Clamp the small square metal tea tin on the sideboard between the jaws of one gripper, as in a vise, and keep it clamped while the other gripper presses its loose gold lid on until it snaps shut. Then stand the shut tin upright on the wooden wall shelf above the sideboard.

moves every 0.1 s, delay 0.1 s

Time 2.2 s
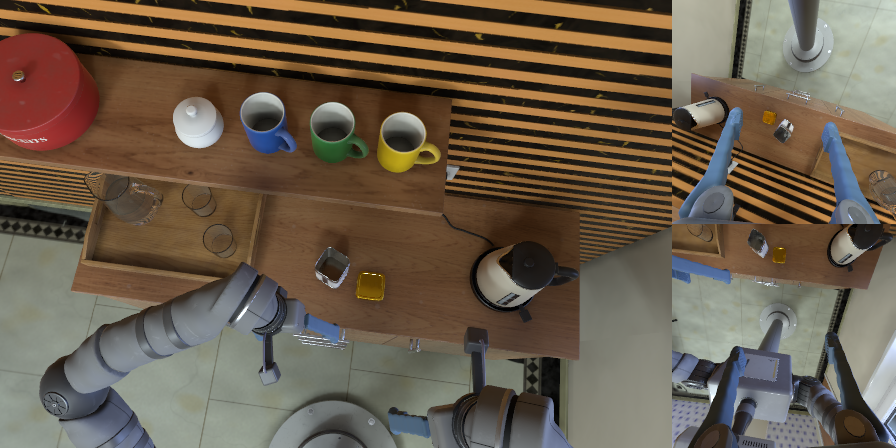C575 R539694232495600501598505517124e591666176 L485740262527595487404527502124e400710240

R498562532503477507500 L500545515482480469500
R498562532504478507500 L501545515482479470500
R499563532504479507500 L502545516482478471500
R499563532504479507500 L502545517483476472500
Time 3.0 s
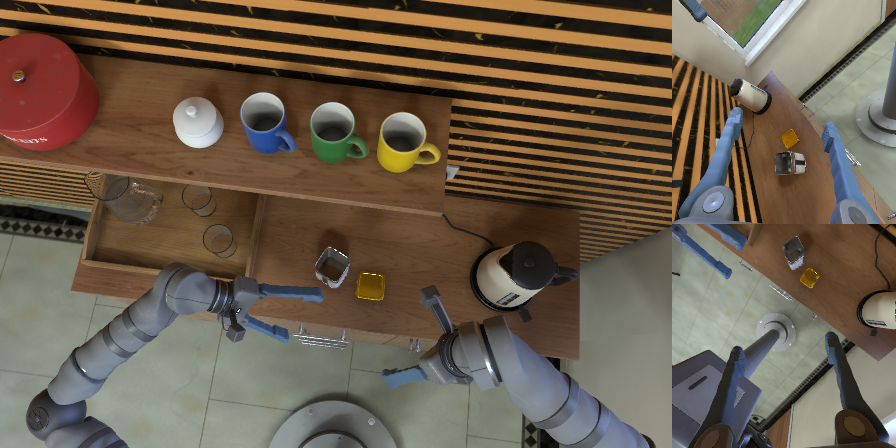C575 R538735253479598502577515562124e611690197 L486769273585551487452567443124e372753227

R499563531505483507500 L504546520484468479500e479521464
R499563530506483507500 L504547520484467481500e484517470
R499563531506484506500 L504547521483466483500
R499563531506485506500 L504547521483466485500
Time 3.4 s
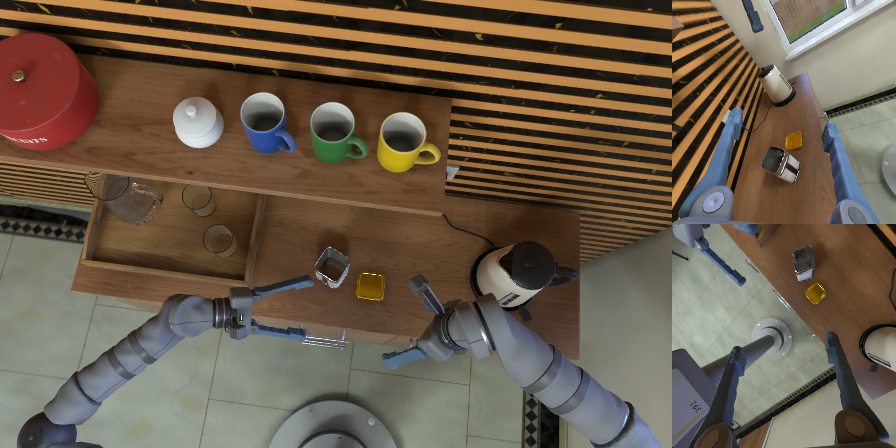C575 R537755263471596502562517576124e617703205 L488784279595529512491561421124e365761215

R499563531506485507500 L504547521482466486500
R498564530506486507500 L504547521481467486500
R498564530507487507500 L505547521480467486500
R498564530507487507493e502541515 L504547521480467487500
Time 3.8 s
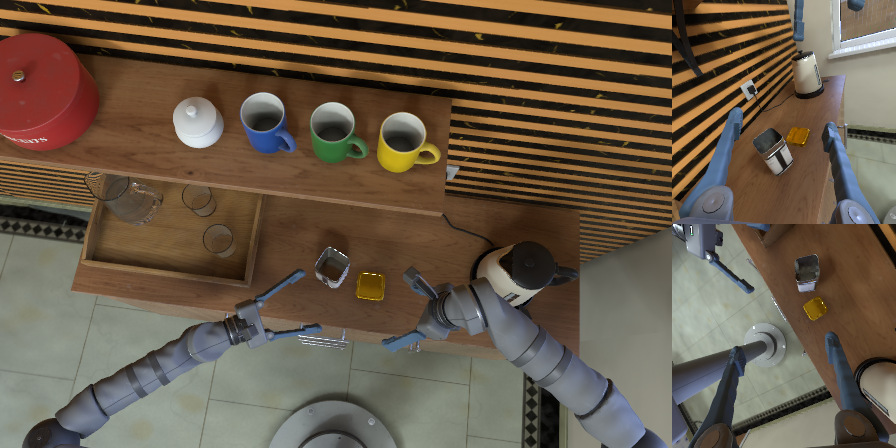C575 R537776273463593503547516587124e619717211 L489799286589520542531541415124e364768211

R498564530508488507500 L504548521480466489500
R498564530508488507485 L504549520479466491500
R498564530508489507500 L503548519479468494500
R498564530508490507478 L503544517480471496500
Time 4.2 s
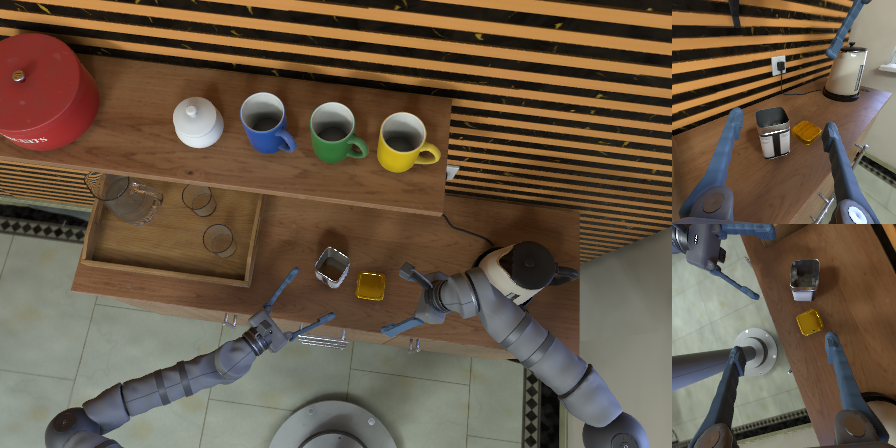C575 R536797283456590504533512594119e619731216 L490815292571522567565516426124e369777215

R497564530508490507500 L503536513483477498500
R497564530508491506500 L503526509487483499500
R497560529508492506500 L501516506492489500500
R497554526507493505500
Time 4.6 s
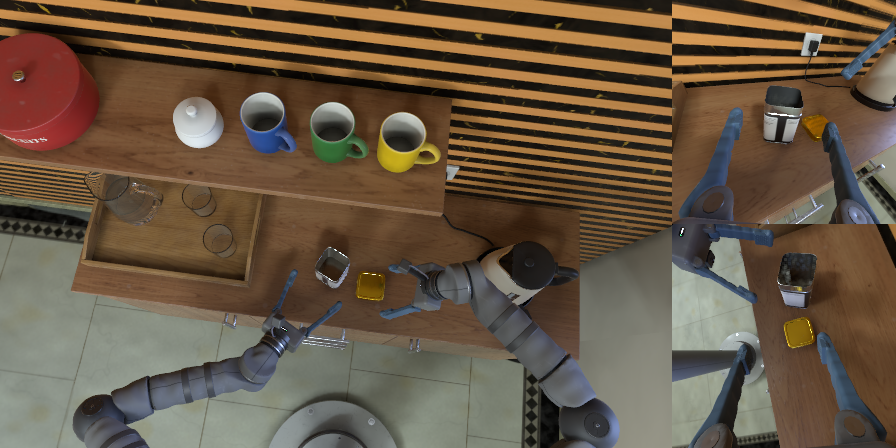C575 R535817293448586506521506598102e616746220 L491826296553534578582501443124e378786221

R498544521506494505500
R498532515505496503500
R499520510504498502500
hold
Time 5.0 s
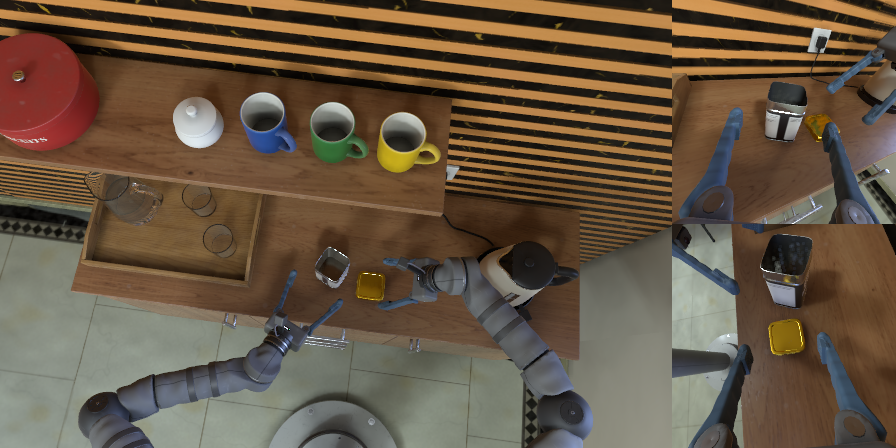C575 R534832300444582507514501599102e610760223 L491827297550536579584500446124e380787222

R500504502
hold
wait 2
R496504500 L503503503
R492508501 L506507508499500500493
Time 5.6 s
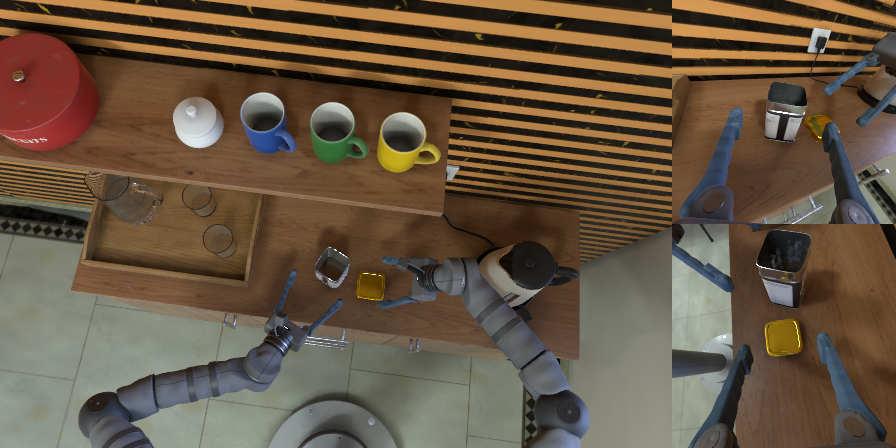C575 R534833300443582508514500599102e610761223 L491827297550536579584500446124e380787222

R485517501 L512513516
R481523502 L516517523500500500482
R479528501 L519520529500500500500
R481529501 L521521531500500500481
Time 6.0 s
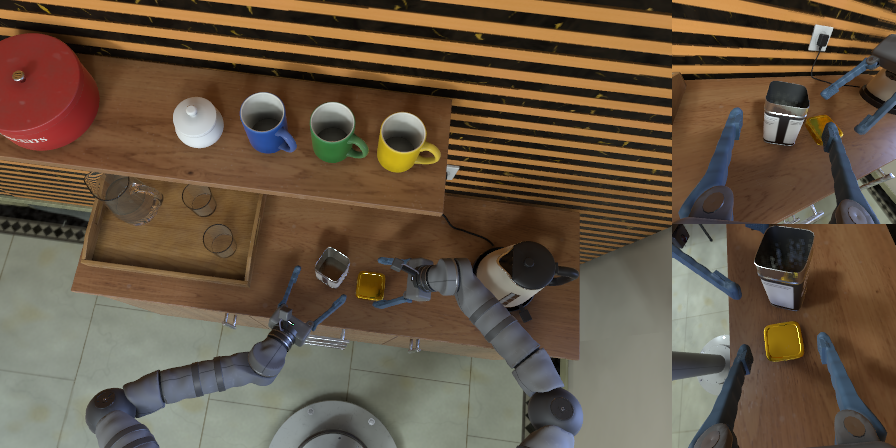C575 R531837301443582508514500599102e607763225 L494831301550536578584500446119e383790225

R487526502500500500500 L519519529
R492522501 L517515525
R496515501 L511510518
R498510500 L507506511
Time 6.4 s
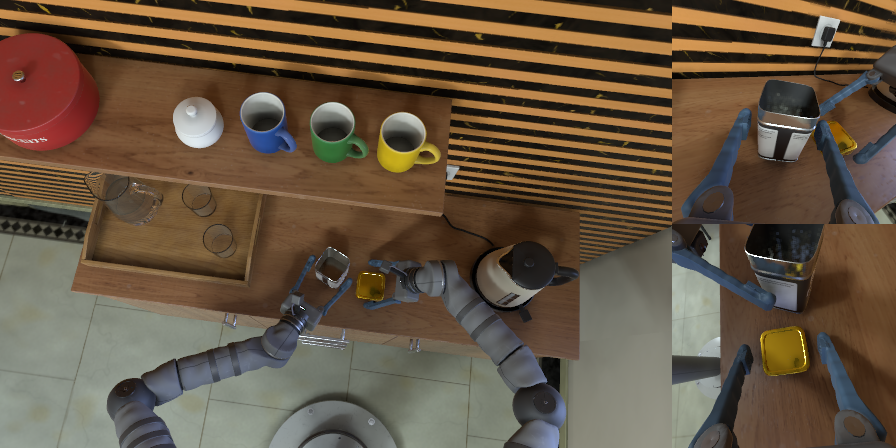C575 R526846301443582508514500599102e602768226 L500837311551536578584500446100e392794230

L503503505
hold
hold
R500500500500500500460 L500500500500500500460
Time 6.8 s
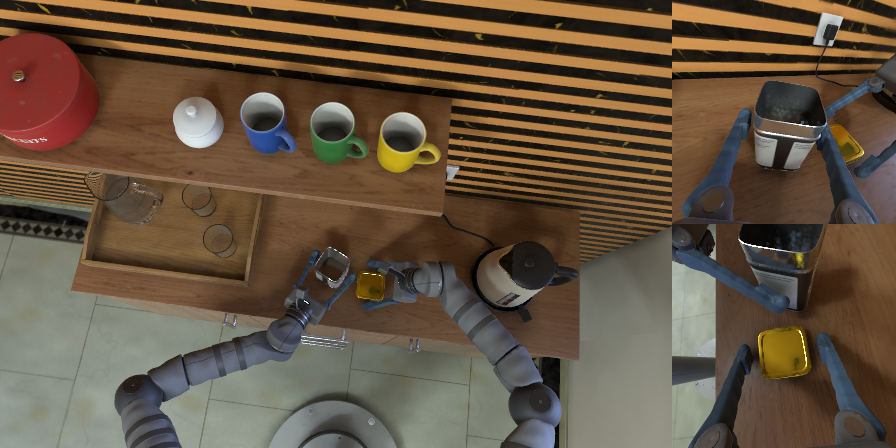C575 R525849301443582508514500599102e601770226 L502838313551536578584500446100e394795231

R499500500500500500460 L500500500500500500460
R500500500500500500460 L500500500500500500460
hold
R500500500500500500460 L500500500500500500460
R500500500500500500490 L500500500500500500490
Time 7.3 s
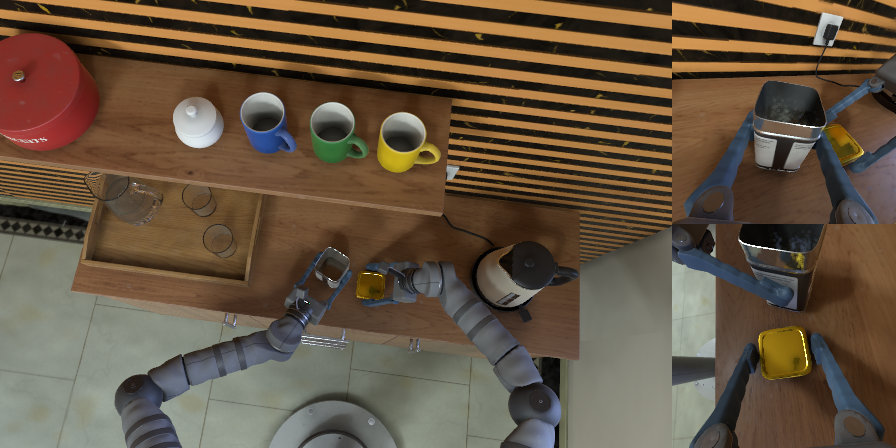C575 R525849301443582508514500599081e601770226 L502838314551536578584500446073e394795231

R500500500500500500490 L500500500500500500490
R500500500500500500490 L500500500500500500490
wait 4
R500497500
R500492500500501500500
R501481500499503500500
R502470500498506499500
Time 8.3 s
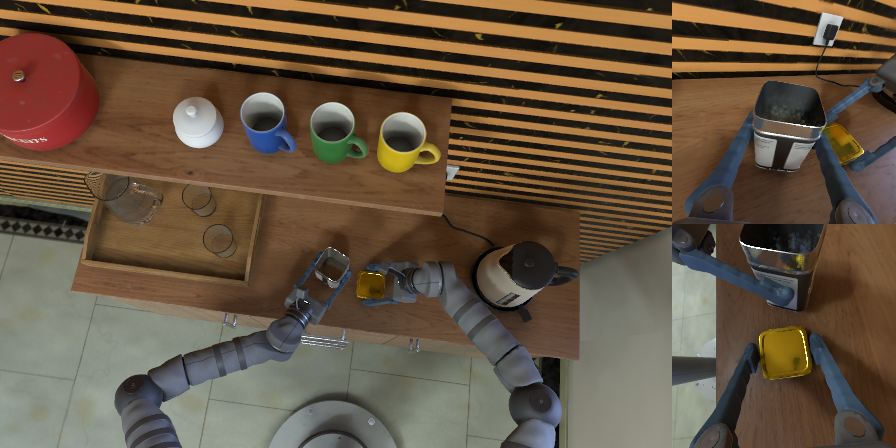C575 R525848301443582508514500599080e601769226 L502838314551536578584500446073e394795231

R503456499497509499500
R503446499497512499500
R502441500496514498500
R498442501496516498500
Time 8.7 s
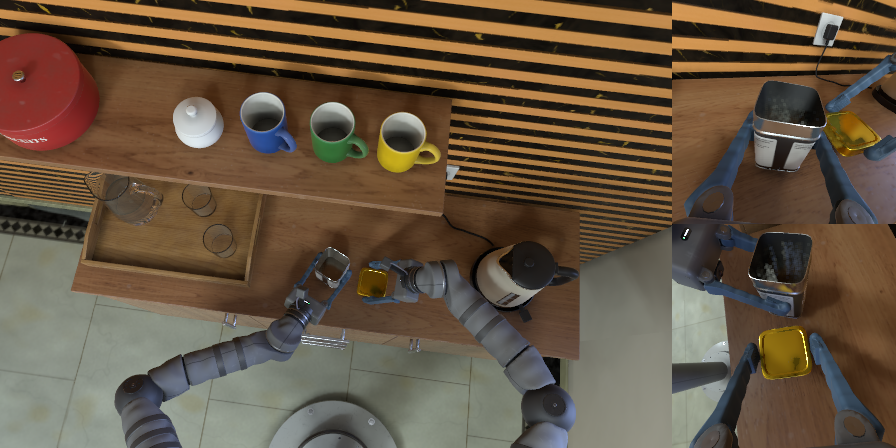C575 R526836301445583511523502597080e606761226 L502838314551536578584500446073e394795231

R488451505495515498500
R478462510496514498500
R465475516496512499500
R456486520497511499500
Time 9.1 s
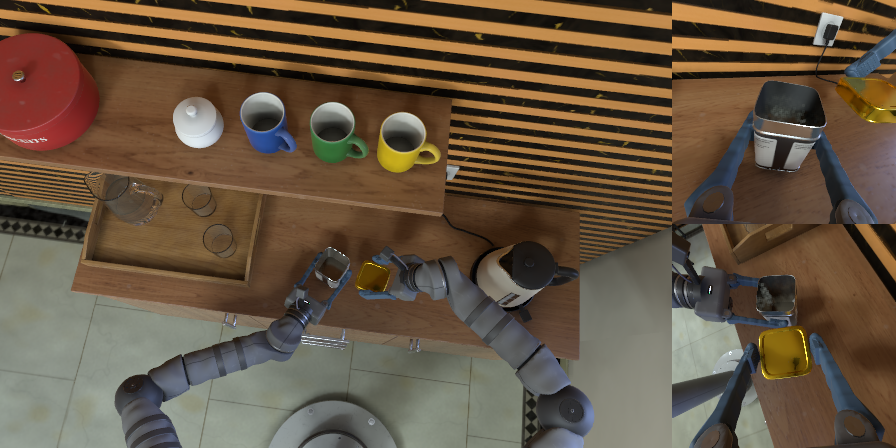C575 R523819302449585516539506592080e607750226 L502838314550536578584500446073e394795231

R452494522498510499500
R452499521499509499500
R459501518499507499500
R466503515500505499500
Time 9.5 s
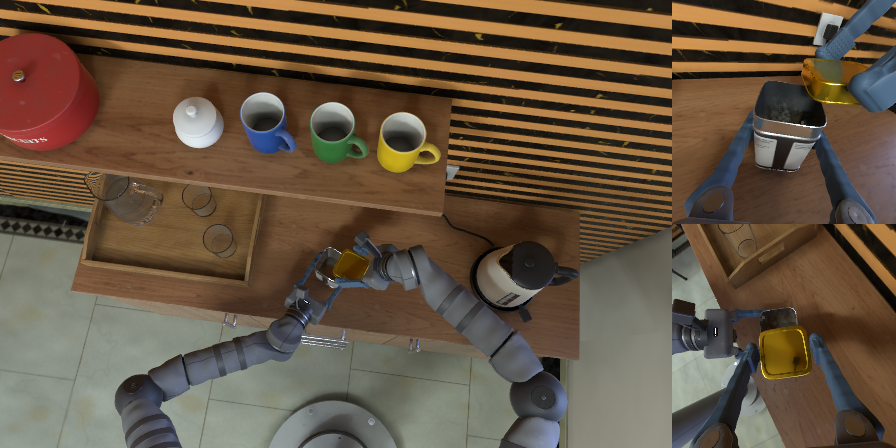C575 R509815309453586519549508587080e593747233 L502838314550536578584500446073e394795231

R476503511500504500500
R485503507
R492501504
hold
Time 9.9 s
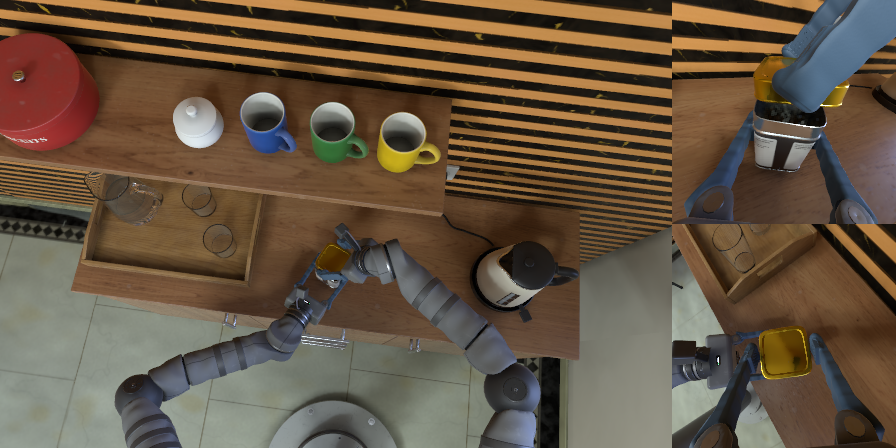C575 R500816313454586521554508584080e583748236 L502838314551536578584500446073e394795231

R498500500
hold
hold
hold
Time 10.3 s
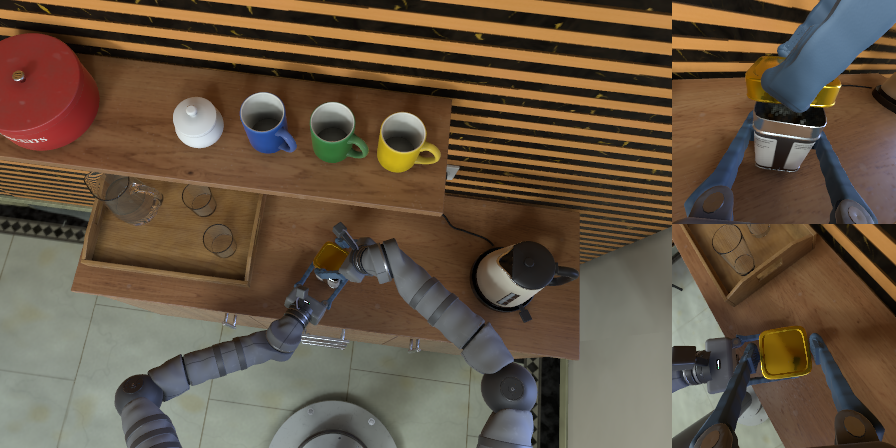C575 R499816313454586521554508584080e582748236 L502838314551536578584500446073e394795231

R500505499499500499500
R500510499
R500512499498500499500
R501509499499500499500
R502505496
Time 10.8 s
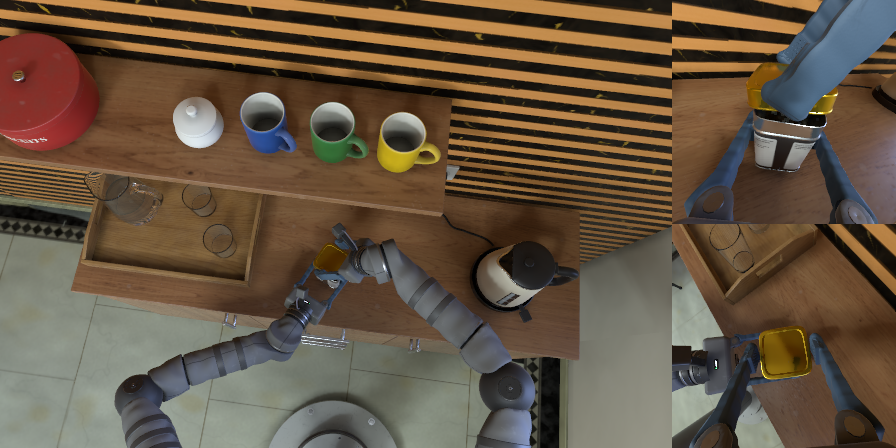C575 R499819313455587520554509584080e581749236 L502838314551536578584500446073e394795231

R502503492
R502502493503500500500
R501503495505499501500
R501505498508499502500
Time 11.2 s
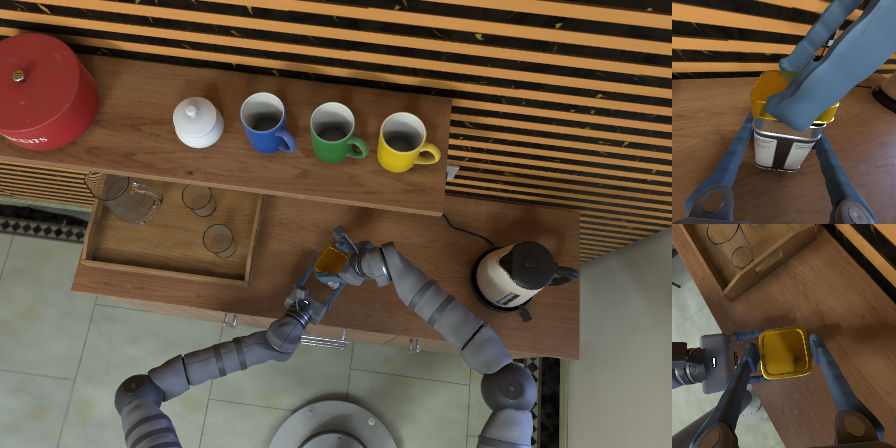C575 R499820312455587521554508584080e582749236 L502838313551536578584500446073e394795231

R500506499508500502500
R500508500507500502500
R500510501
R500513501
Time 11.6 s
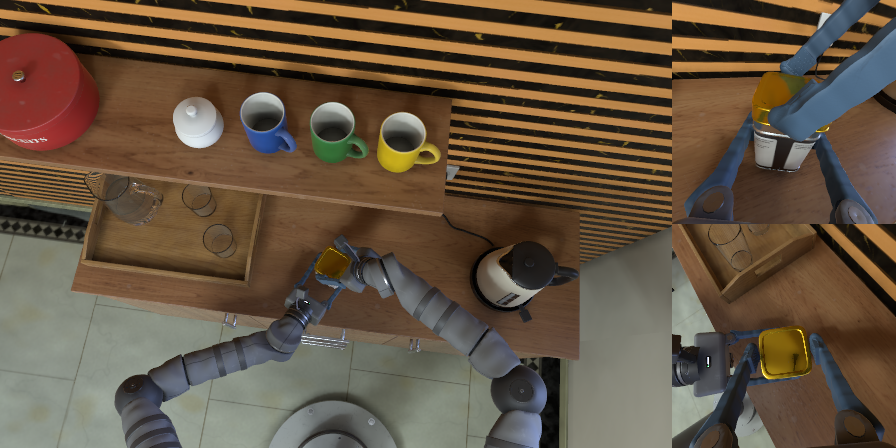C575 R499822311453584528554502584080e587750235 L502838313551536578584500446073e394795231

R500515501501500500500
R500515500
R500518500e497506500
hold
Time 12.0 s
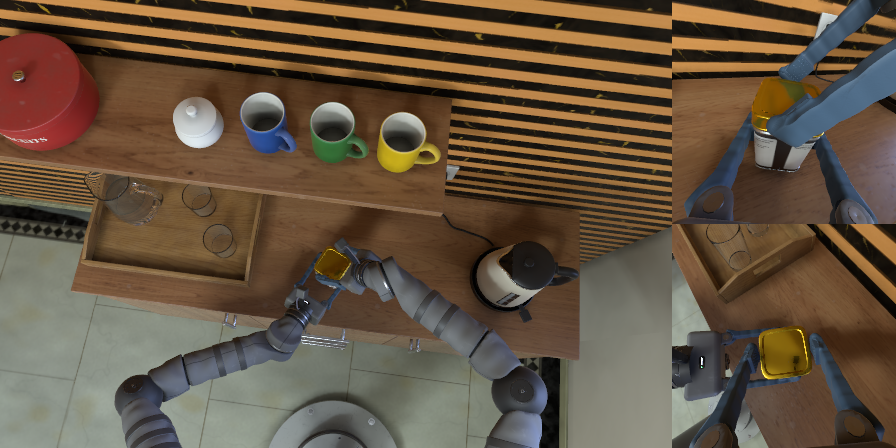C575 R499824312453583531554500584081e588752234 L502838313551536578584500446073e394795231

R500516499
hold
hold
R501507499
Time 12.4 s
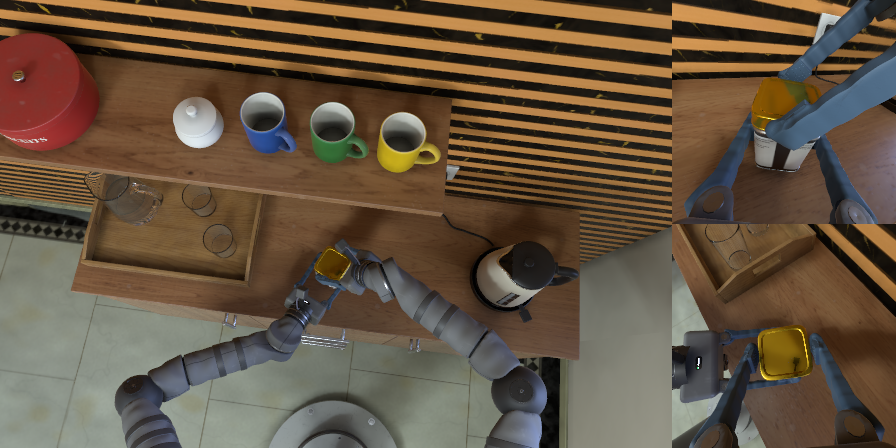C575 R499825312452582531554500584080e588752234 L502838313551536579584500446073e394795231

R501502499
R501500499
R500499499
R500498500
hold
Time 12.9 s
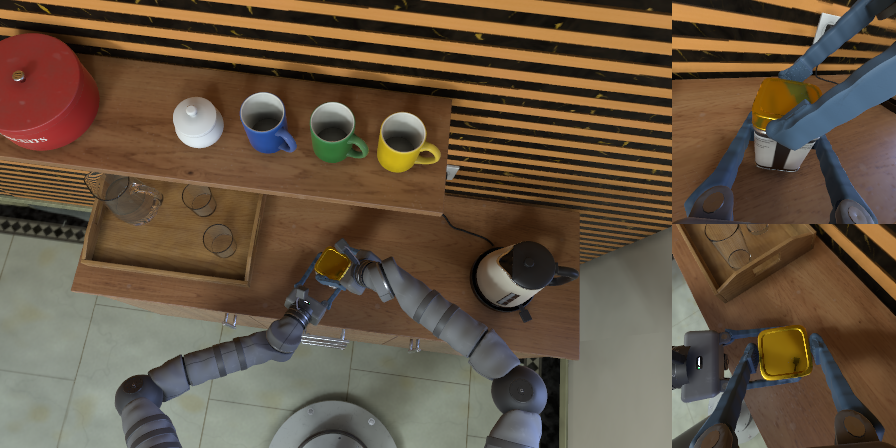C575 R499825312453583530554500584080e587752235 L502838313550536579584500446073e394795231

hold
hold
hold
R500500500500500500518
hold
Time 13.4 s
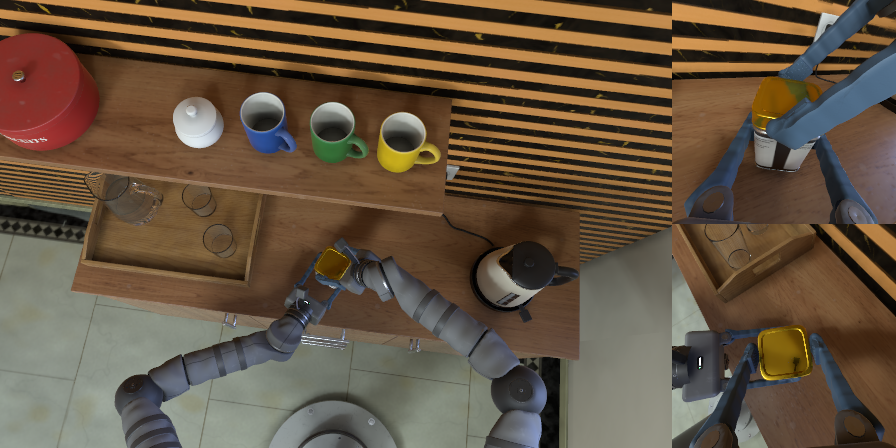C575 R499825312453583530554500584080e587751235 L502838313551536578584500446073e394795231

hold
hold
R500499500
R500494500
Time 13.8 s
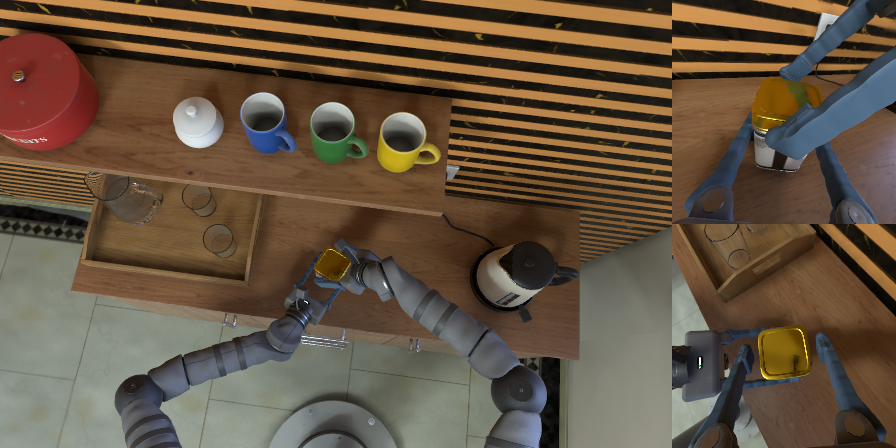C575 R499825312453583530554500584099e587751235 L502838314551536578584500446073e394795231

R500487500
R498482502
R496481504
R495486503
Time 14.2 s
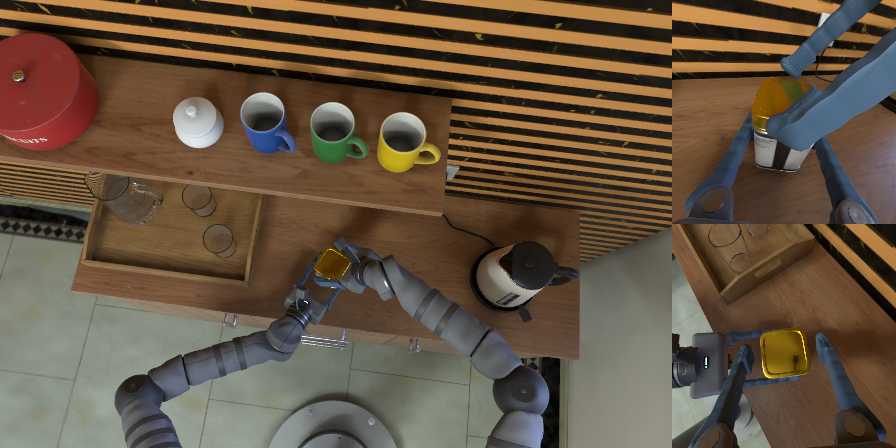C575 R499821312453583530554500584099e588750235 L502838314551536578584500446073e394795231

hold
hold
R501499501500500500460
R501500501500500500460
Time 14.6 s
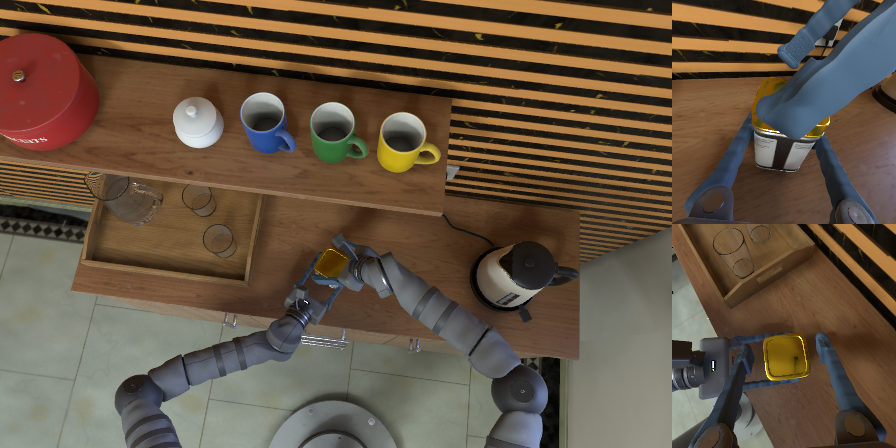C575 R498818312453583530554500584099e586748235 L502838314551536579584500446073e394795231

R500500501500500500460
R500500500500500500460
R500500500500500500460
R500500500500500500467
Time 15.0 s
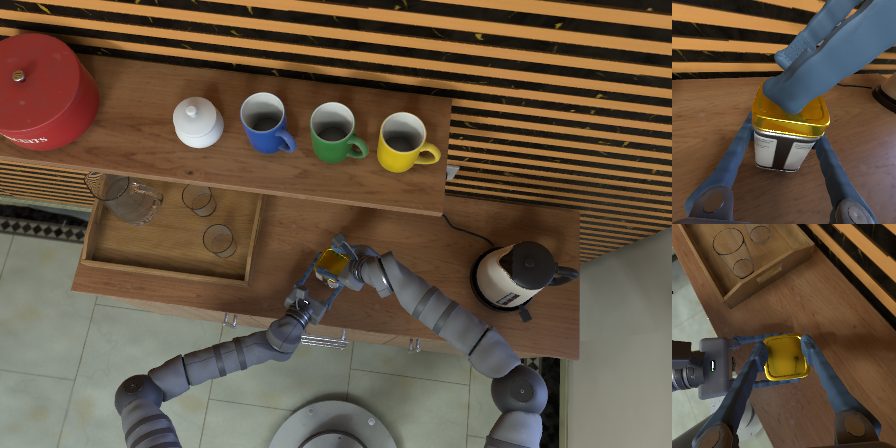C575 R498818313453583530554500584048e586748235 L502838314551536579584500446073e394795231

hold
hold
R500501500
R500504500
R500508500
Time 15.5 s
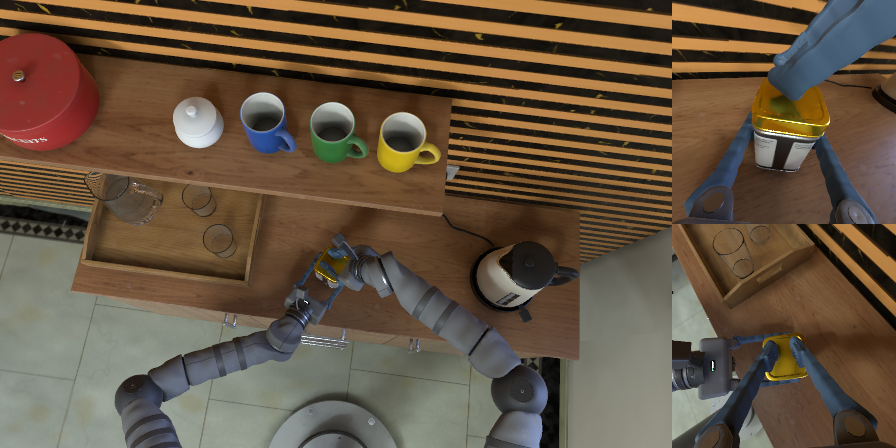C575 R498818313453583530554500584021e586748235 L502838314551536579584500446073e394795231

R500512500
R500514500
R500514500
R500517499
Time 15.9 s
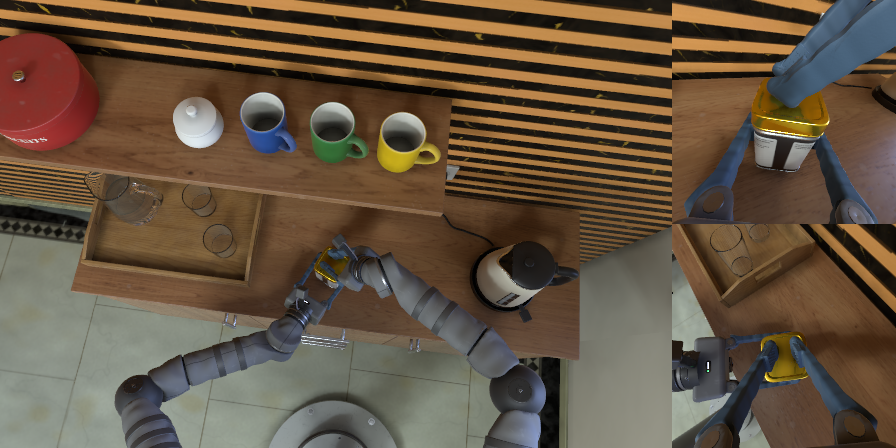C575 R498820313453583530554500584021e586749235 L502838313551536579584500446073e394795231

R500521499
R501525499
hold
hold
